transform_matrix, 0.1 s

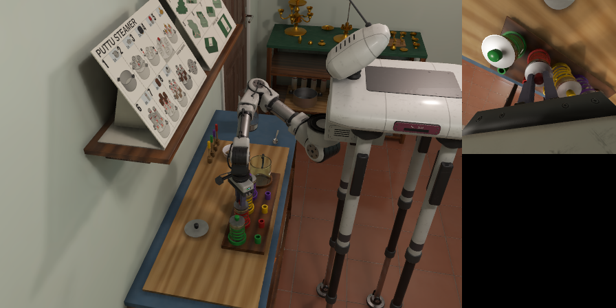R 529 161 937, -1 0 -100, 70 -71 0, 18. Base. Camera 277 1387 2113, 18 -78 -60, -98 -21 -2
matrix: 0.713 0.701 -0.005 0.529 0.701 -0.713 -0.004 0.161 -0.006 -0.001 -1.000 0.937; gripper: 0.018
base: 0.000 0.000 0.000

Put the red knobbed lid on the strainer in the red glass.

matrix: 0.713 0.702 -0.006 0.529 0.702 -0.713 -0.003 0.161 -0.006 -0.002 -1.000 0.933; gripper: 0.013
